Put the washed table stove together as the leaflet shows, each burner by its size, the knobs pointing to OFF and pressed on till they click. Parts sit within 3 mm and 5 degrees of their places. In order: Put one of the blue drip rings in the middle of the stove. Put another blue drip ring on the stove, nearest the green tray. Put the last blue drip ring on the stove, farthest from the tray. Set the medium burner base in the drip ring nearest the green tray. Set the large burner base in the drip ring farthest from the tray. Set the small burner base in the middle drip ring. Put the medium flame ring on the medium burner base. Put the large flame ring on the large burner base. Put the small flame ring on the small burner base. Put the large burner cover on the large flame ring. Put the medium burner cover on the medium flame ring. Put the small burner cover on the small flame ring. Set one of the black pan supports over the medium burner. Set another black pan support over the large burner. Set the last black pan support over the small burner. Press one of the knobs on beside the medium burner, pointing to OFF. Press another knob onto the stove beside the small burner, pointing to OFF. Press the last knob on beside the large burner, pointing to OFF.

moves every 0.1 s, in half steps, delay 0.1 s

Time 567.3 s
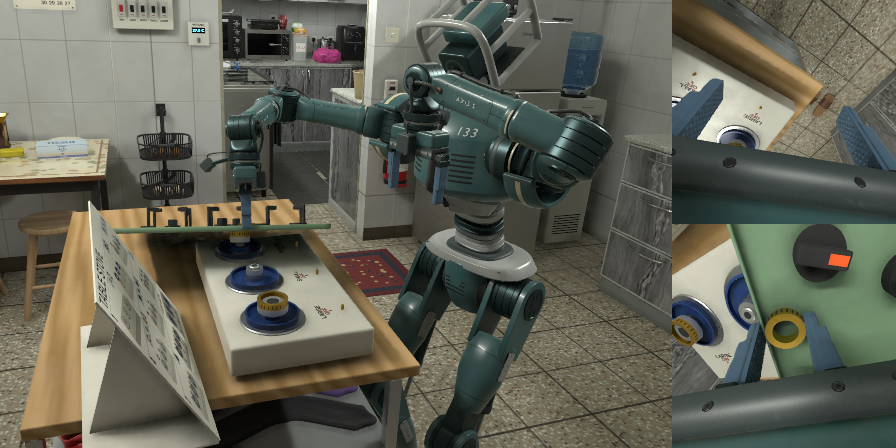C521 R456617552507593465485536592038e467565645 L543586524500600501562501422110e597549475

R492524518503500500500
R492524518
R495518515500498500500
R495516515
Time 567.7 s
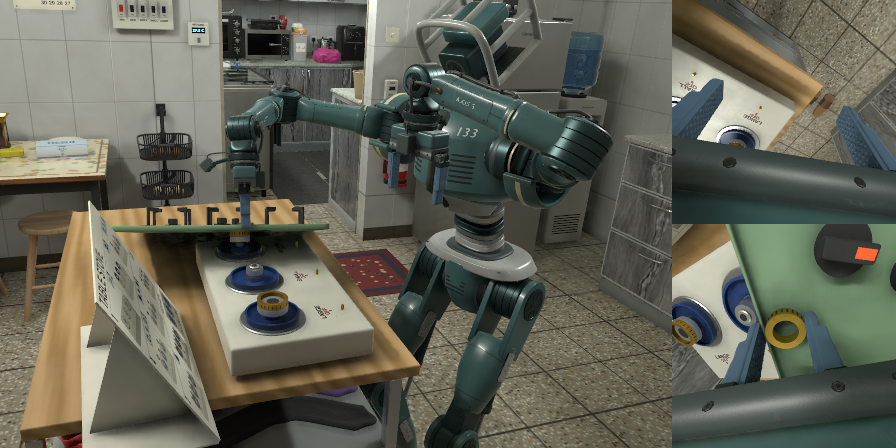C521 R455618555506593463485537592038e468565648 L543586524500600501562501422110e597549475

R494514517
R494510514
R495506513
R495504515
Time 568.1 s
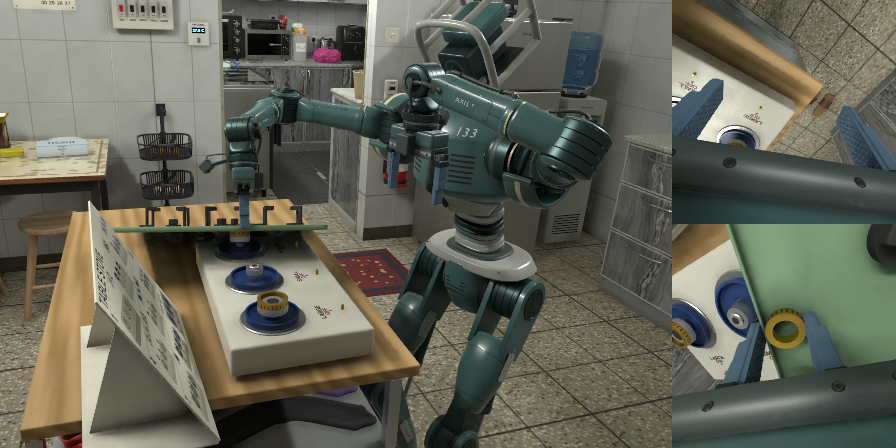C521 R454619557507593463485537592038e468566651 L543586524500600501562501422110e597549475

R494506517
R495502515
R495498513
R495498513
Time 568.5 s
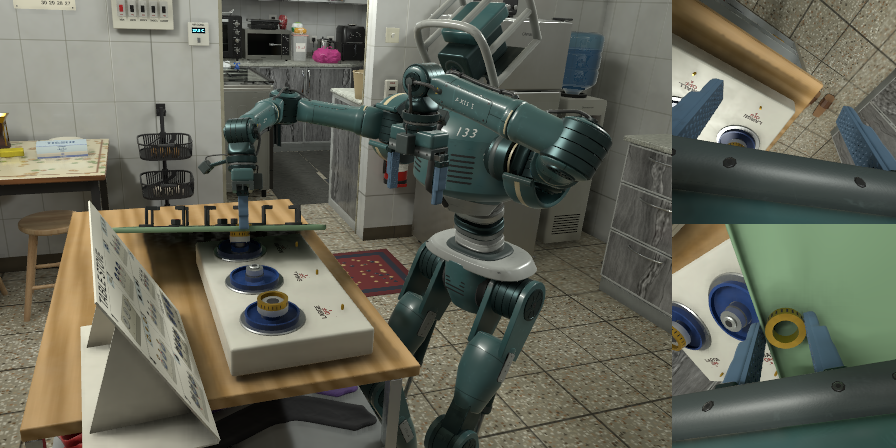C521 R453620560507593465485536592038e468567652 L543586523500600501562501422110e597549475

R494500514
R494500514
R495498513499500499500
R495498513
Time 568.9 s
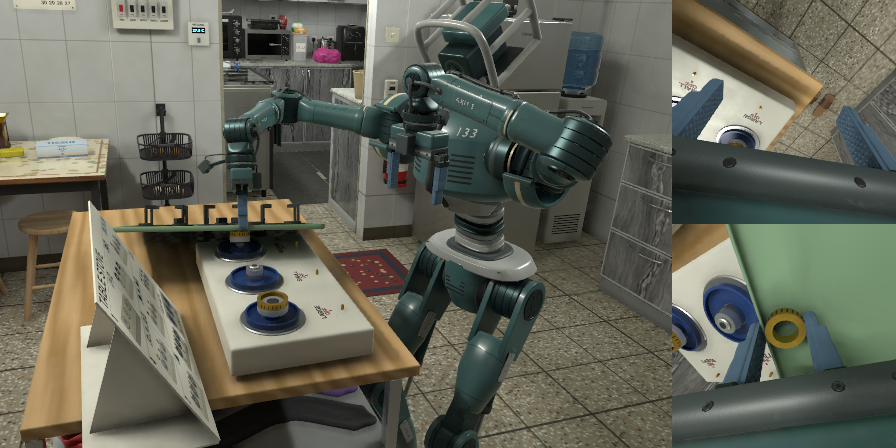C521 R452621562507593465484536592038e469567654 L543586523500600501562501422110e597549475

R495500513
R498500513
R498500513
R495500513499500499500
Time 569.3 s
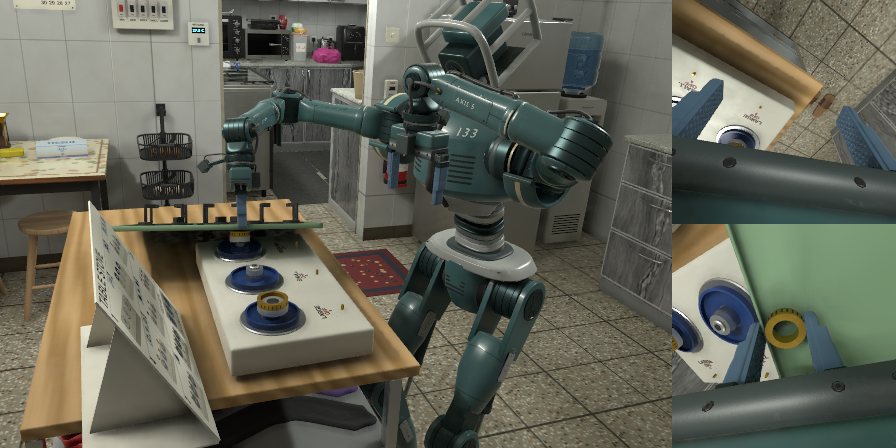C521 R452621564507594465484535592038e469567656 L543586523500600501562501422110e597549475

R495500513
hold
R500498506
hold
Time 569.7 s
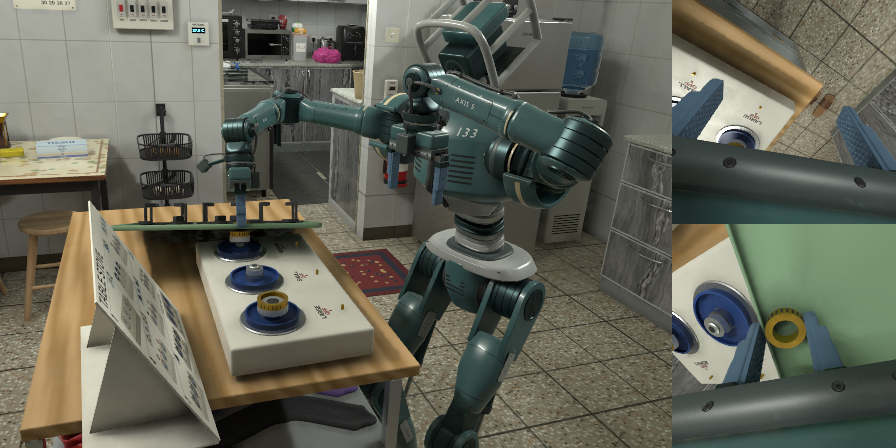C521 R451622567506594466484535592038e470568658 L543586523500600501562501422110e597549475

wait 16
R500496500497500500500
hold
hold
hold
hold
hold
R498500516500498500500
R496506531
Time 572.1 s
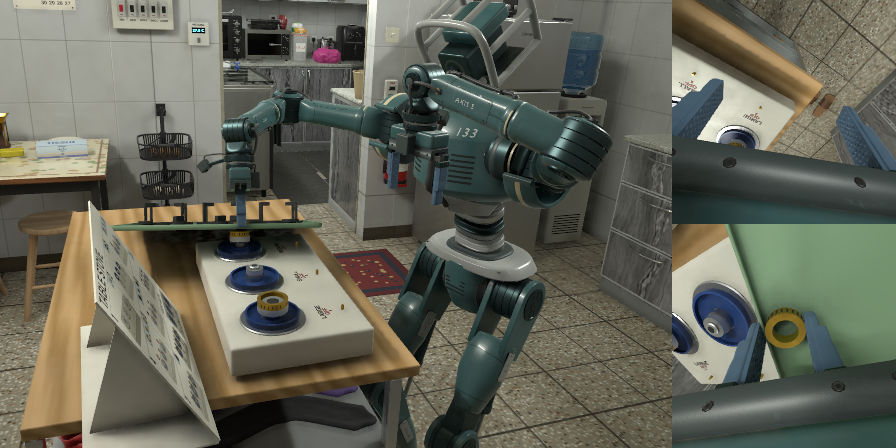C521 R451622567506594466485535593038e470568658 L543586523500600501562501422110e597549475

R495510541500496500500
R496508540501494499500
R498506538501494499500
R497508541503494500500
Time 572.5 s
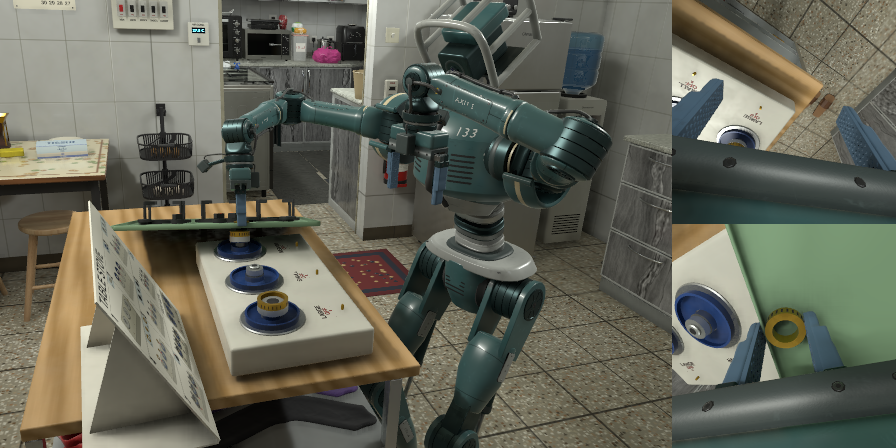C521 R450624574507594468482533593038e471569663 L543586524500600501562501422110e597549475

R497506544e513500531
R497506544500494500500e516496534
R496504542500494500500e513504529
R496502540500494500500e515508530
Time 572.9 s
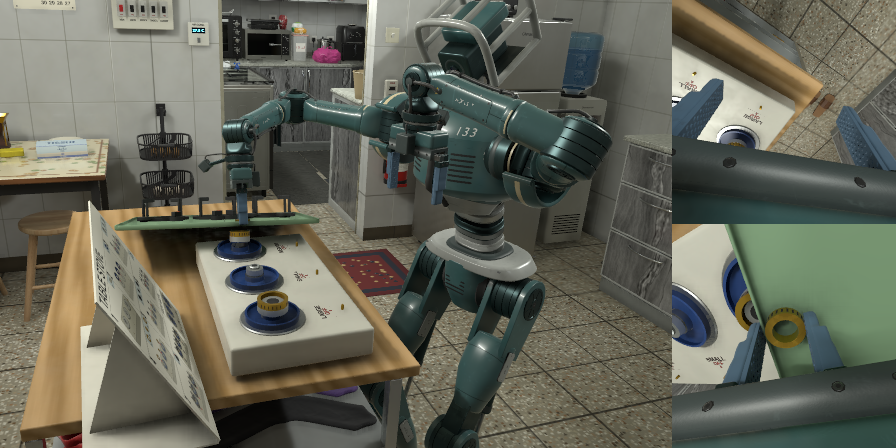C521 R449626583508595470478531593038e474569669 L543586524500600501562501422110e597549475

R497506541501496501500e513506526
R497512541503496500500e515504527
R498514538504496502500
R499516537504496502500
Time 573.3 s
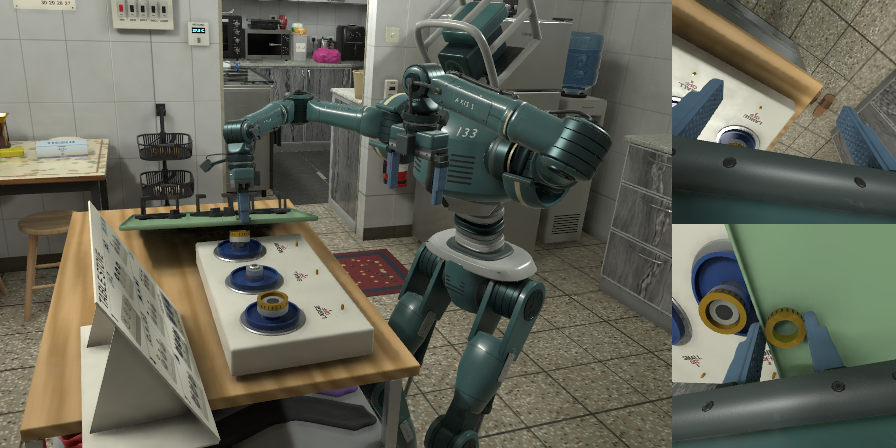C521 R448629592508596473474528593038e476570674 L543586524500600501562501422110e597549475

R499520537506496500500
R499522537507496502500
R499524534507496502500
R499524531507496502500
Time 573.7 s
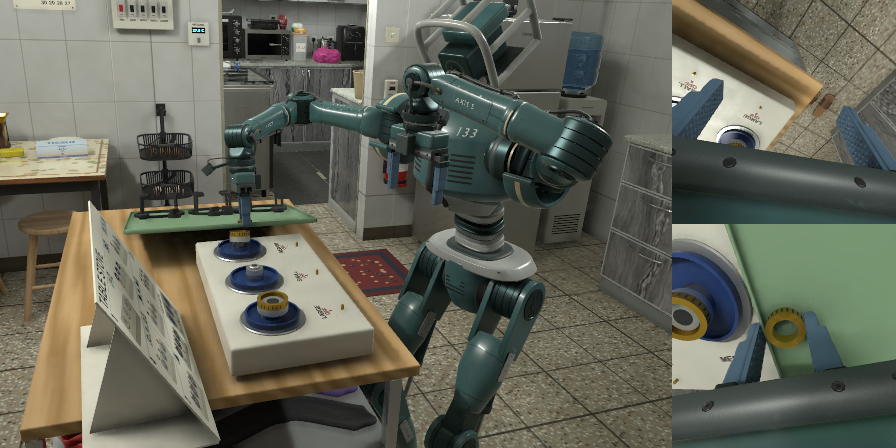C521 R448633599508597478471523593038e479572678 L543586523500600501562501422110e597549475

R499526528507496502500
R499526525507496502500
R499528523507498502500
R501528518508498503500
